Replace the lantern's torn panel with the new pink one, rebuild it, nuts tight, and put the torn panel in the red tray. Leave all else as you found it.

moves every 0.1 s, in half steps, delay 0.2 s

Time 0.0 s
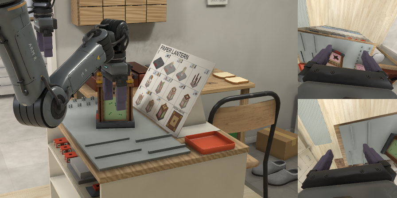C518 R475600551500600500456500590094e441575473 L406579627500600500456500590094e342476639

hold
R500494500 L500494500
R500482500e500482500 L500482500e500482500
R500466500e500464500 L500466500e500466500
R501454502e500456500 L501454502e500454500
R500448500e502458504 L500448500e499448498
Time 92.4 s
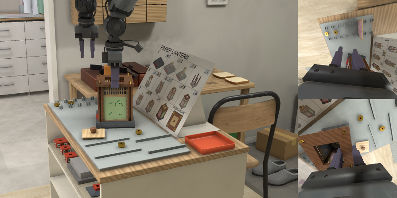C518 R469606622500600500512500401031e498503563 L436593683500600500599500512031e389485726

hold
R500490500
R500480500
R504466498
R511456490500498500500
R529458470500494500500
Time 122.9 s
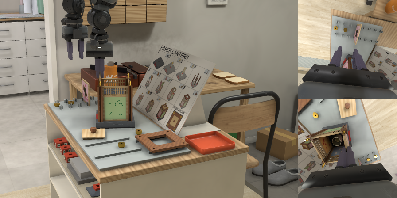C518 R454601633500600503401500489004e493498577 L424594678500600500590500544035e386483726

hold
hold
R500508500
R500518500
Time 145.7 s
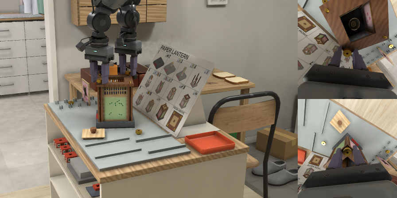C518 R456602619500600500411500545035e496508564 L480602650500600500411500545035e442481687

R498500501500392500500e505466520 L500500500500394500500
R498500501500386500500 L500500500500386500500
R500500500500384500500 L500500500500382500500
R500500500500384500500e502462521 L500500500500384500500
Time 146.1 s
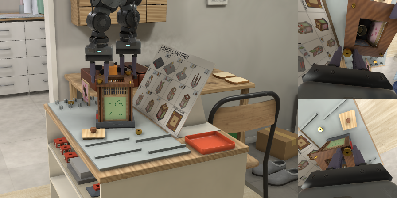C518 R456602620500600500401500484035e497502567 L480602650500600500401500484035e439486691

R500500500500382500500 L500500500500384500500
R500498500500384500500 L500500500500384500500
R500498500500384500500e494460528 L500502500500382500500
R500500500500384500500 L500502500502382499500
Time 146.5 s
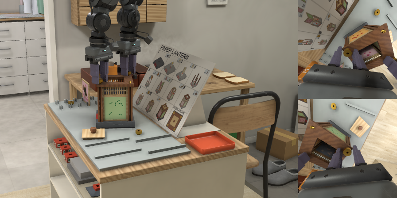C518 R456602620500600500461500408035e497492574 L480602650500600500460500408035e434496694

R500500500500384500500 L500500500502384499500
R500500500500382500500 L500500500500384500500
R500500500500382500500e496480511 L500500500500384500500
R500500500500384500500e500498500 L500500500500384500500
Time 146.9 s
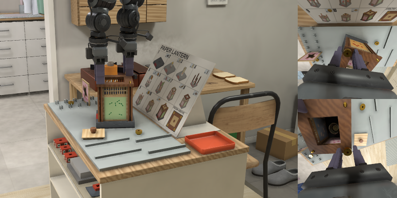C518 R456602620500600500546500411035e495484580 L480602650500600500546500411035e430504695

R501500497498384501500e503504496 L499500498500384500500e497508499
R501500502500384500500e500498500 L500500500500384500500e500500500
R501500502500384500500e500498500 L502500499500384500500e502498499
R499500498500382500500e503504496 L498502501500382500500e502498499
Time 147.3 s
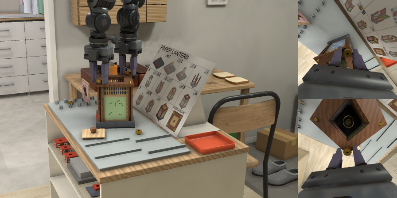C518 R456602620500600500598500480035e494483580 L480602650500600500598500480035e429507695

R500500500500384500500e501502497 L500500500500384500500e500500500
R500500500500384500500e500498500 L500498500500384500500e502498499
R500500500500384500500e501502497 L500500500500382500500e500502500
R500500500500384500500e501502497 L500500500500384500500e502498499
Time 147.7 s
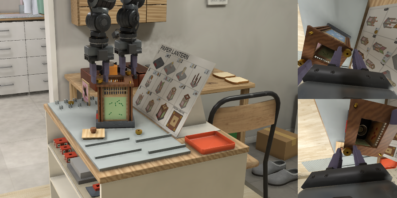C518 R456602620500600500577500563035e495483580 L480602650500600500577500563035e429506695

R500500500500386500500e499496503 L500500500500386500500e500500500
R500500500500402500500 L501500502500402500500e502498499
R499500498498424501465 L498502501500424500465
R501498502500456500500 L500498500500456500500
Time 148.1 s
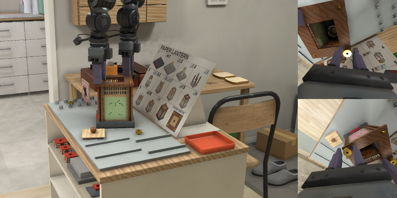C518 R456602620500600501512499599035e495483580 L480602650500600500511500599035e429506695

hold
R500500500500498500500
hold
hold
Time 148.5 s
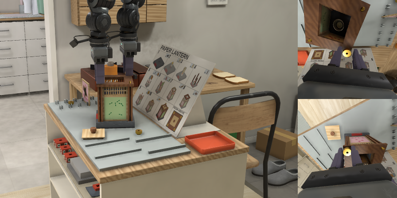C518 R456602620500600500475500597023e493480582 L480602650500600500475500597030e428507695

hold
hold
R500500500500532500500 L500500500500530500500e507486501
R500500500500566500500 L500500500500564500500
R500500500500590500500 L500502500500592500500
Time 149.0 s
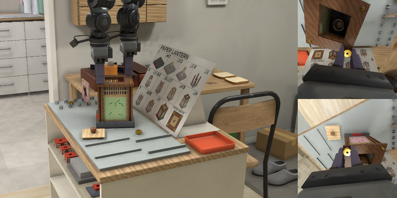C518 R456602620500600500485500599022e494481582 L480602650500600500484500599022e429506695

R500500500500606500500 L500502500500608500500
R500500500500614500500 L500502500500614500500e517468498
R500500500500616500500 L499502498500616500500
R500500500500618500500 L500502500500618500500
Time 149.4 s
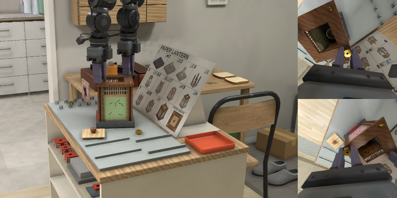C518 R456602620500600500548500588022e496486577 L480602650500600500548500588022e431502695

R500502500500616500500 L500502500500616500500e515466495
R498502501500616500500 L500502500501616502500
R498502501500616500500 L498502501501616502500
R500502500500618500500 L498502501500618500500
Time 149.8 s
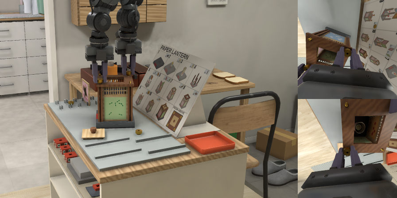C518 R456602620500600500600500507022e497497570 L480602650500600500600500507022e435493693

R500502500500616500500 L498502501500616500500e518462487
R500502500500616500500e496528484 L498502501501616502500
R498502501500616500500e497508495 L498502501502616499500e517474485
R498502501500616500500e499506498 L498502501502616499500e504488491
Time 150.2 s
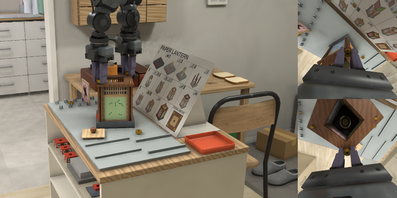C518 R456602620500600500576500435022e496504566 L480602650500600499576500435022e438487692

R498502501499616498500e500502500 L498502501500616500500e503498496
R499502498502618499500e500498500 L500502500503618501500e501504497
R500502500502618499500e500498500 L500502500502618499500e501504497
R500502500500616500500e501498502 L500502500500616500500e500504500
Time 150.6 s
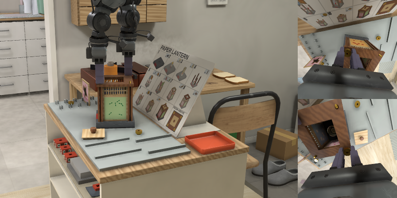C518 R456602620500600500486500401022e496505565 L480602650500600500486500401022e440484690

R500502500500616500500e500504500 L501502502500616500500e501500497
R500502500500616500500e500502500 L500502500502616499500e501500497
R500502500500618500500e497504499 L500502500502616499500e501502497
R500502500500618500500e499498503 L500502500500618500500e500504500
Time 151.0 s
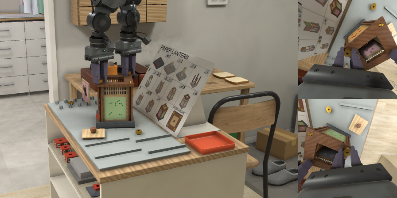C518 R456602620500600500421500439022e496505565 L480602650500600500421500439022e440484690

R500502500500614500500 L500502500500614500500e503500496
R500502500500598500500e499504498 L500502500500598500500
R500502500500576500513e500494504 L500502500500576500512
R500502500500544500500 L500502500500544500500
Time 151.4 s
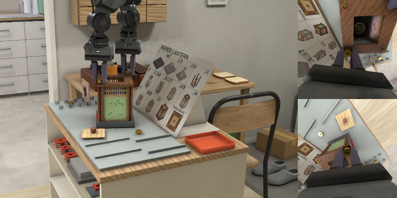C518 R456602620500600500402500521022e496506565 L480602650500600500402500520022e440484689

hold
hold
hold
hold
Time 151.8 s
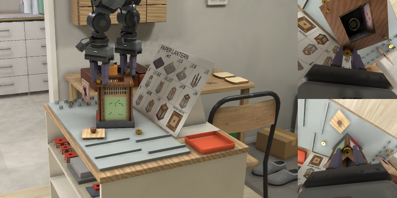C518 R456603620500600500411500546035e496505565 L480603650500600500411500546034e442481687

R500500500500494500500 L500500500500496500500
R500500500500470500500 L500500500500470500500
R500500500500440500500 L500500500500438500500
R498500501500410500500e505470518 L500500500500410500500
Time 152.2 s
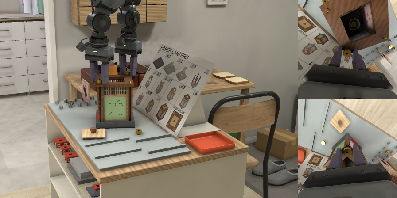C518 R456603620500600500407500537035e496505565 L480603650500600500407500537034e441482688

R498498501500392500500 L500500500500392500500
R500498500500386500500 L500500500500386500500
R500500500500384500500e501460524 L500500500502384499500
R500500500500382500500 L500500500502384499500
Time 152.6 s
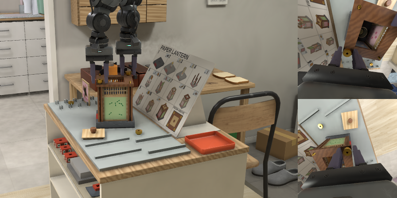C518 R456602620500600500404500473035e497500569 L480602650500600500404500473034e439487691

R500500500500382500500 L501500502500384500500
R500500500500384500500e494460528 L500500500500384500500
R500500500500384500500 L500500500500384500500
R500498500500384500500 L500500500500384500500
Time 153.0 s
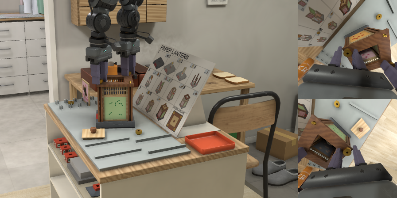C518 R456603620500600500461500408035e496492574 L480602650500600500460500408034e435495694

R500498500500384500500 L500500500500384500500
R500500500500384500500e495484512 L500500500500384500500
R500500500500384500500e503500496 L500502500500384500500
R500500500500384500500e504506494 L499502498500384500500e492522497
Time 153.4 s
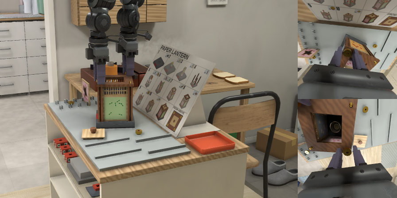C518 R456602620500600500547500412035e494483580 L480602650500600500546500411034e431502695

R500500500500384500500e500500500 L500500500500382500500e499506498
R500500500500384500500e499498503 L501498502500384500500e502498499
R500500500500384500500e501502497 L500500500500384500500e501500497
R500500500500382500500e501502497 L500500500500382500500e501504497
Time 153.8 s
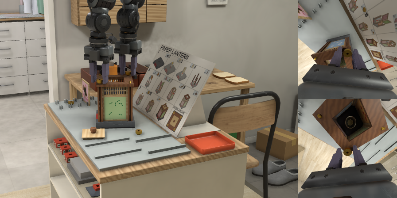C518 R456602620500600500598500480035e494483580 L480602650500600500598500480034e429506695

R502500499500384500500e499498503 L500500500500384500500e499504498
R500500500500384500500e500500500 L500500500500384500500e502500499
R500500500500384500500e501504497 L499500498500384500500e501502497
R500500500500382500500e500500500 L499500498500384500500e502500499
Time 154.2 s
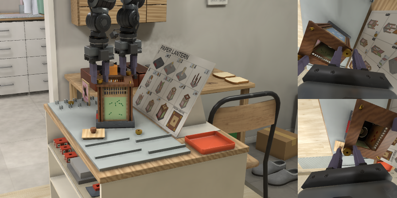C518 R456602620500600500578500563035e494483580 L480602650500600500577500563034e428507695

R500500500500386500500e500500500 L500500500498386501500e500502500
R500500500500402500500 L501500502498400501500e503494501
R500500500500424500465 L500500500500424500466
R501500502500456500500 L500500500502458499500
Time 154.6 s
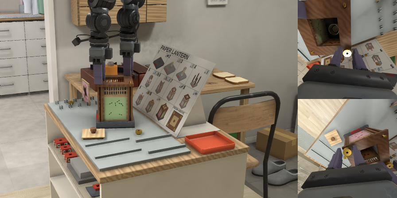C518 R456602620500600500502500600035e495483580 L480602650500600500502500600034e428507695

L498502501500486500500
L500500500
hold
L500500500500500500500
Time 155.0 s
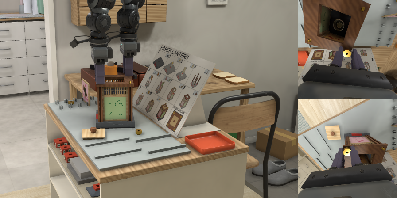C518 R456602620500600500475500597023e493480582 L480602650500600500475500597023e428507695

hold
hold
R500500500500530500500 L500500500500530500500
R500500500500564500500 L500500500500564500500
R500500500500590500500 L500500500500592500500e513474500
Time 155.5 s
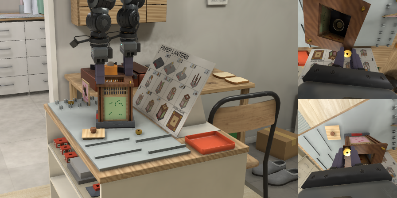C518 R456602620500600500484500599022e494481581 L480602650500600500484500599022e428507695

R500500500500608500500 L500500500500608500500
R500500500500616500500 L500500500500614500500
R500500500500616500500 L499500498500616500500e518468495
R500500500500616500500 L499500498501616502500
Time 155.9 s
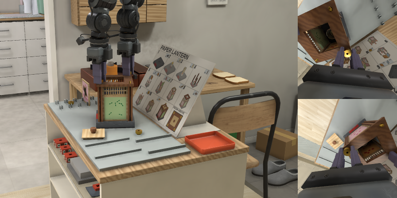C518 R456602620500600500558500582022e496489575 L480603650500600500557500582022e431501695

R500500500500616500500 L500500500501616502500
R500500500500616500500 L498500501500616500500e517464494
R498500501500618500500 L498500501500618500500
R500500500500618500500 L500500500501618502500
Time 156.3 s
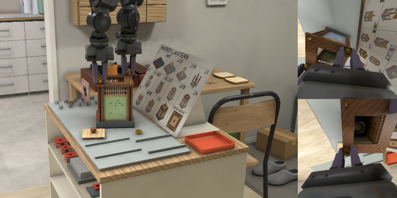C518 R456602620500600500598500518022e497496571 L480603650500600500598500518022e434496694

R500502500500616500500 L500500500501616502500
R500502500500616500500e496528484 L498500501500616500500e520462481
R498502501500616500500e497508495 L498500501500616500500e518472487
R498502501500616500500e500500500 L498500501503616501500e509486491
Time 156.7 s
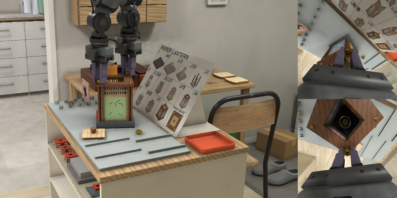C518 R456602620500600500568500427022e496505565 L480603650500600499568499427022e439486691

R500500500500616500500e500500500 L498500501502618499500e504496496
R500500500500616500500e501496502 L501500502500616500500e501500497
R498500501500618500500e500502500 L501500502501616502500e497504499
R498500501500618500500e500500500 L500500500502618499500e503500496
